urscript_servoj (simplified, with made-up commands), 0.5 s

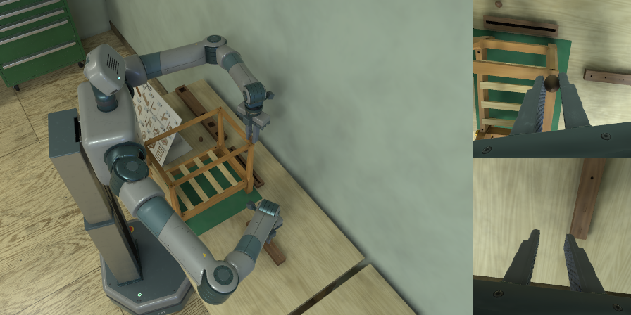R joints 69 66 -89 113 -106 77 -59, 502 -398 970, 0 0 -100, 95 30 0, 36. L joints 89 13 -82 98 -91 97 -63, 566 -24 1170, 1 0 -100, 54 -84 0, 21. Torso joints 875. Base. Camera 182 -1014 2448, 18 57 -80, 96 -29 2
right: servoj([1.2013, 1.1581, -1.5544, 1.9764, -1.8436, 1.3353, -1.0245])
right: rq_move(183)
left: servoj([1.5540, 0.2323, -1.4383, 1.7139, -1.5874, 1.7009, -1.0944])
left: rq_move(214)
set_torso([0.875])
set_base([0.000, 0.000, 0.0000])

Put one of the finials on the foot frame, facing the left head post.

left: servoj([1.5332, 0.2331, -1.4562, 1.7242, -1.6161, 1.6851, -1.0881])
left: rq_move(255)
set_base([0.000, 0.000, -0.0001])
